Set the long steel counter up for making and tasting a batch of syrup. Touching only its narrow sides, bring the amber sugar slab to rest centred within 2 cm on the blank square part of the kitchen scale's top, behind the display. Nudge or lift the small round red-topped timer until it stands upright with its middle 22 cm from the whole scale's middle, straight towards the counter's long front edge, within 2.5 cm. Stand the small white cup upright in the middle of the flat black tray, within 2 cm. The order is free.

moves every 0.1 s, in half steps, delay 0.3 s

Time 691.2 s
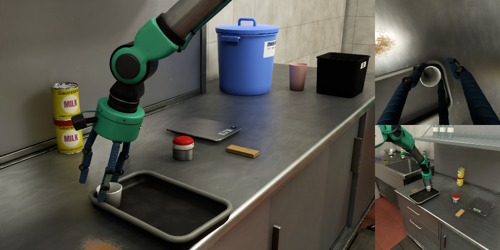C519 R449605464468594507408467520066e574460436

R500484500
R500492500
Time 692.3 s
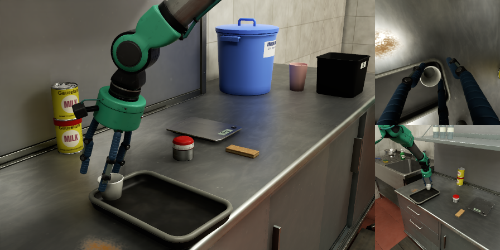C519 R451600463468594507408467520066e576456436

R594498483
R582508483
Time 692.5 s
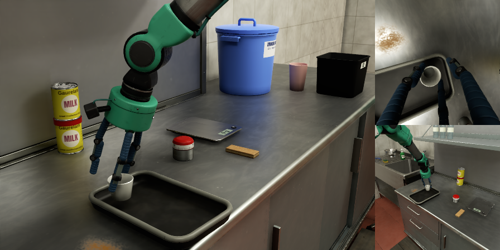C519 R458599462467594507408467520066e579452435

R561520488
R533528493
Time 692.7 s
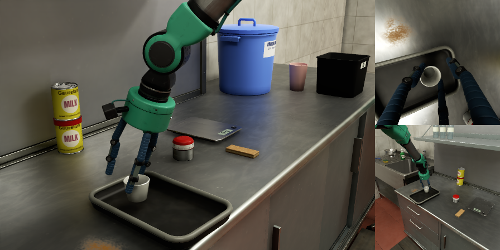C519 R467599460467594507408466520066e583446434

R511528497
R500520500
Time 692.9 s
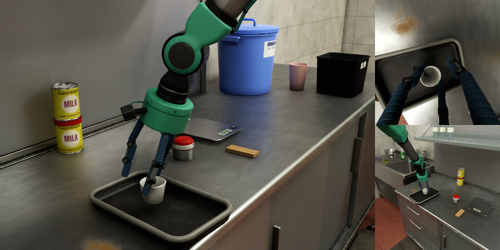C519 R475600458467594507408466520066e588441434

R500512500500500500522
R500504500
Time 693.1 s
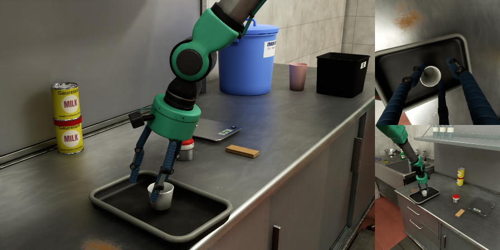C519 R478604458468594507408467520066e588442434

hold
hold
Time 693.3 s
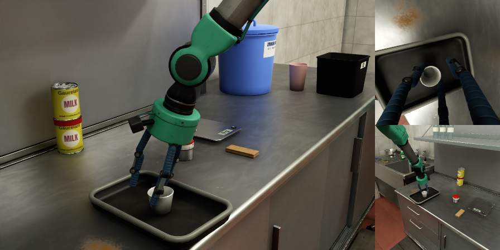C519 R478606458468594507408467520066e587443434

hold
hold
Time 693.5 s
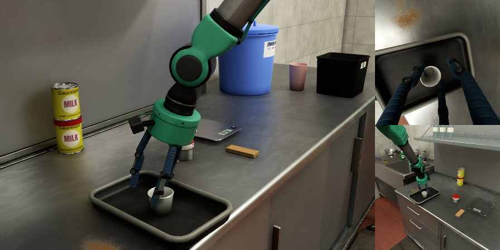C519 R478606458468594507408467520066e587443434

hold
hold
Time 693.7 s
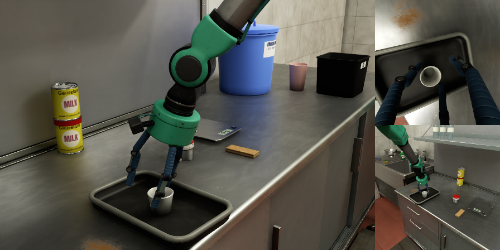C519 R478606458468594507408467520088e587443434

R507480498500500500505
R516462500500500500511
R531446515499502502500
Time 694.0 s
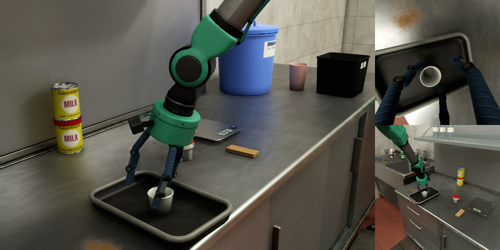C519 R478606458468594507408467520088e587443434

R545450533499506502509
R558468558500508500500
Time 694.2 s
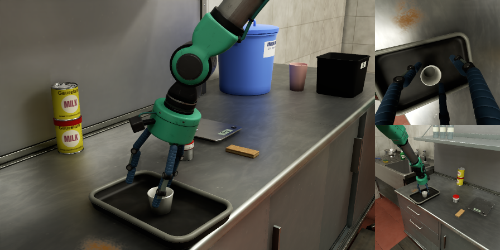C519 R479602458468594507408467520088e590440433

R567490579500510500496
R570504590500512500500
